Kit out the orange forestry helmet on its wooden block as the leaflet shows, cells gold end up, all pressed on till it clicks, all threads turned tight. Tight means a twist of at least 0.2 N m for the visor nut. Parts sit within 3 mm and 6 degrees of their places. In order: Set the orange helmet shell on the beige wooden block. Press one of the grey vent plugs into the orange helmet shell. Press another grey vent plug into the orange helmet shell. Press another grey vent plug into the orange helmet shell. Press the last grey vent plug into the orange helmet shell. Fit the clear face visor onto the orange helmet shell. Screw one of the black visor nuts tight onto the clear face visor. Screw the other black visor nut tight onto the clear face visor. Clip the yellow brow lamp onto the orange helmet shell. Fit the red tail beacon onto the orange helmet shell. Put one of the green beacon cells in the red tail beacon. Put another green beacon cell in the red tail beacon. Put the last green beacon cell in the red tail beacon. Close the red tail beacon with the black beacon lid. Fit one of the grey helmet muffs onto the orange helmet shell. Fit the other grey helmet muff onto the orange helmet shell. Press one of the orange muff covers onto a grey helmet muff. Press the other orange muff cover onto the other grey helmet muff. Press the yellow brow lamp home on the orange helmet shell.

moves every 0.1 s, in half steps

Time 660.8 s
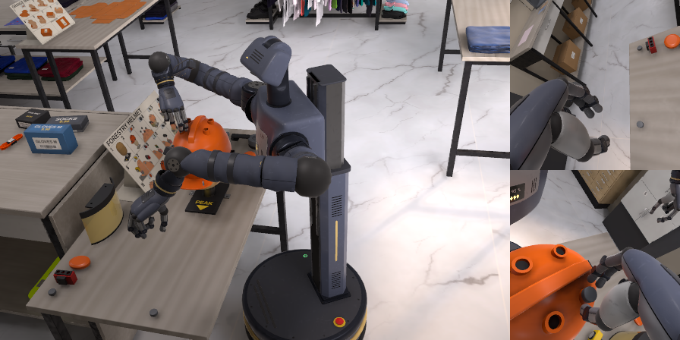C536 R418711615502600500531499405032t515523624i524570625m506571625r490541562l478540556e420701704 L414713486500600499597500524034t515478624i523429625m506429626r490459566l478461559e515669470

R501466498
R501460498r500500502
R500462500r500500502l501500502
R500476500
hold
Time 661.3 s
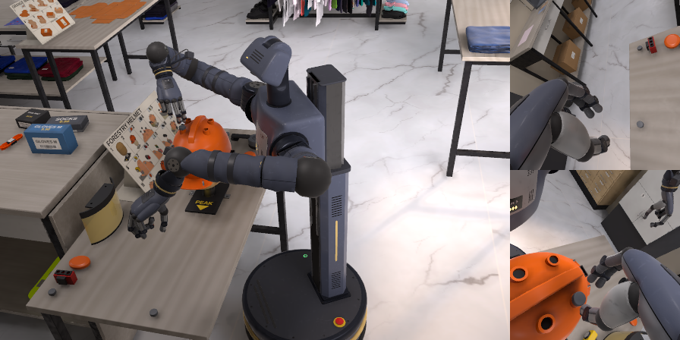C536 R418703614502600500531499405033t515523624i524570625m506571625r490541565l479539559e419698701 L414713486500600499597500524034t515478624i523429625m506429626r490459566l478461559e515669470

Rr500499501
hold
R498500503 L501504498t500502500i500498500m500498500
R481500521500504500500 L507522498500500503500
R461500543500512500500 L514544496501500506500
R439502569499524502500e539512547 L525574494502504517500
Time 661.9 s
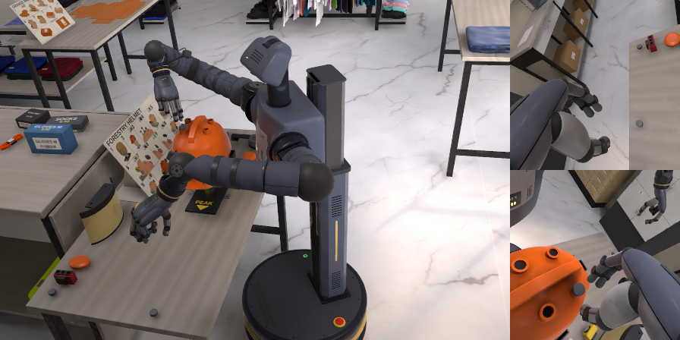C536 R414702619502600500528499404033t515523624i524570625m506571625r490540566l479540559e421699704 L415718485498600499597502524038t514480624i523427625m506427626r490459566l478461559e517673469

R425504584499532504500e549512554 L532594492502508530500
R435504576500530503500e540512542 L527586496502512530500
R449504557502524501500e529510528 L515566497501514524500
R454506548500524503500e522504520 L507560498501516518500e521684499
R453506549502524504500 L503562500500516516500e511680519
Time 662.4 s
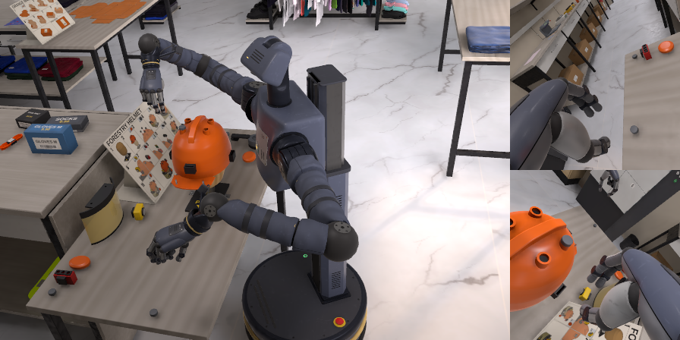C536 R398704637500600499502499400033t515523624i524570625m507571625r490540566l479540559e431702714 L420739484475597502596525513038t514480624i523427625m506427626r490459566l478461559e530717462

R440510565500534503500 L489576501497520510500e505608519
R425516584500544503500 L470592502493526502500e492536507
R432516579500538500500 L463580501492526494500e468514498
R447512557501528498500 L463556498493518487500e448536502
R457510545503522500500 L463546498495516483500e436562510
